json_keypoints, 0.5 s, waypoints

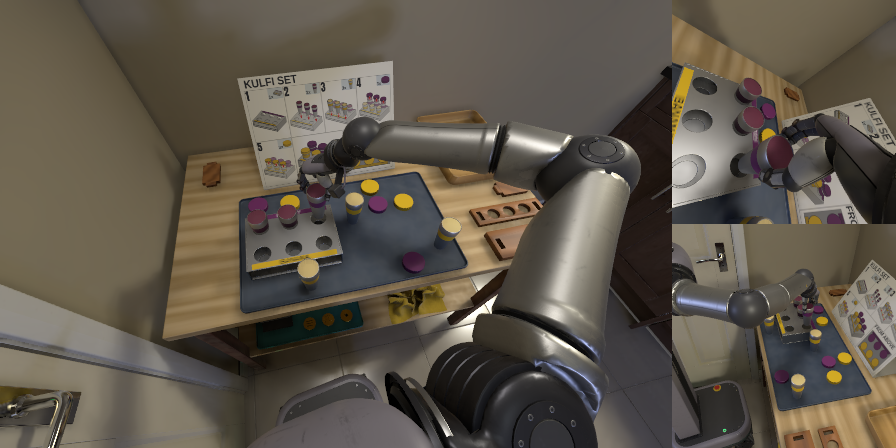R 525 -121 955, 0 0 -100, 77 64 0, 39, tips 13 11 104, 19 64 105, 4 63 105, -8 36 47. Base. Head -19 55. Camera 119 -26 1424, 54 -19 -82, -33 -94 0
{"arm": {"points": [525.1, -121.8, 1074.9, 502.1, -140.4, 954.9, 547.5, -102.1, 955.0], "thumb": [12.7, 11.5, 104.4], "index": [19.2, 64.1, 105.2], "middle": [4.4, 63.0, 104.8], "ring": [-8.4, 36.0, 46.8]}, "base": [0.0, 0.0, 0.000], "head": [-0.340, 0.963]}

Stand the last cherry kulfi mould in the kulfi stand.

{"arm": {"points": [530.0, -124.4, 1014.9, 509.4, -136.1, 895.2, 543.7, -107.2, 894.9], "thumb": [14.5, 36.2, 98.5], "index": [18.1, 51.5, 102.5], "middle": [4.4, 51.4, 101.1], "ring": [-8.3, 35.3, 47.0]}, "base": [-0.3, -0.2, 0.000], "head": [-0.338, 0.962]}
